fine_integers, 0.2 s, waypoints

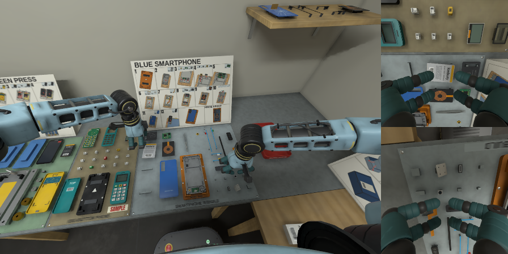R 347 -219 37, 0 1 -100, 8 100 1, 12, tips 19 -14 109, 19 14 109, -19 14 109, -19 -14 109. L 512 156 75, 0 0 -100, 100 -2 0, 31, tips 19 23 109, 19 -24 109, -19 -24 109, -19 24 109. Base. Head -8 50. Camera 130 -11 601, 64 -8 -77, -13 -99 0
34681,-21896,3654,1210,31349,106,1172,1857,-1402,10869,1857,1390,10917,-1857,1382,10893,-1857,-1358,10907,51203,15632,7490,-22396,-22023,24,3069,1859,2322,10905,1857,-2368,10909,-1857,-2368,10893,-1857,2350,10871,0,0,0,-1315,8724

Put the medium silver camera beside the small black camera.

34552,-22692,3338,368,31470,-3,1161,1857,-1406,10864,1857,1413,10932,-1857,1413,10896,-1857,-1383,10923,51187,15673,7497,-22396,-22022,28,3056,1859,2326,10899,1857,-2374,10899,-1857,-2376,10883,-1857,2358,10861,46,-26,2,-1314,8718
